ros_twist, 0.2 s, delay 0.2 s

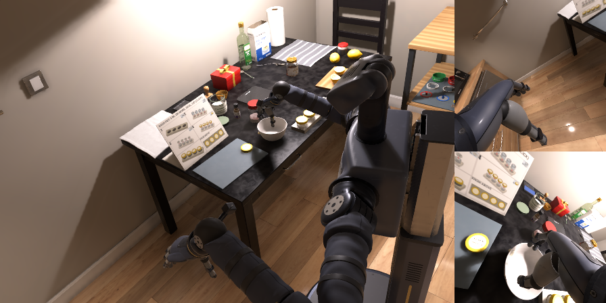R 529 -502 859, 0 0 -100, 82 -57 0, 66, tips 15 6 124, 24 88 125, 6 88 125, -10 40 66, -21 39 60. L 431 399 1028, 0 0 -100, -99 17 0, 96, tips 15 12 123, 21 -106 124, 4 -106 125, -13 -107 122, -28 -104 102. Base. Camera -2 894 1875, 38 -69 -61, -92 -37 -15

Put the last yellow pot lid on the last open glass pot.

right_twist: {linear: {x: 0.122, y: 0.163, z: -0.091}, angular: {x: 0.01, y: 0.00, z: 0.14}}
right_gripper: {position: 0.066}
right_thumb: {thumb_x: 0.000, thumb_y: 0.000, thumb_z: 0.000}
right_index: {index_x: 0.000, index_y: 0.000, index_z: 0.000}
right_middle: {middle_x: 0.000, middle_y: 0.000, middle_z: 0.000}
right_ring: {ring_x: 0.000, ring_y: 0.000, ring_z: 0.000}
right_little: {little_x: 0.000, little_y: 0.000, little_z: 0.000}
left_twist: {linear: {x: 0.000, y: 0.000, z: 0.000}, angular: {x: 0.00, y: 0.00, z: 0.00}}
left_gripper: {position: 0.096}
left_thumb: {thumb_x: 0.000, thumb_y: 0.000, thumb_z: 0.000}
left_index: {index_x: 0.000, index_y: 0.000, index_z: 0.000}
left_middle: {middle_x: 0.000, middle_y: 0.000, middle_z: 0.000}
left_ring: {ring_x: 0.000, ring_y: 0.000, ring_z: 0.000}
left_little: {little_x: 0.000, little_y: 0.000, little_z: 0.000}
cmd_vel: {linear: {x: 0.000, y: 0.000}, angular: {z: 0.00}}
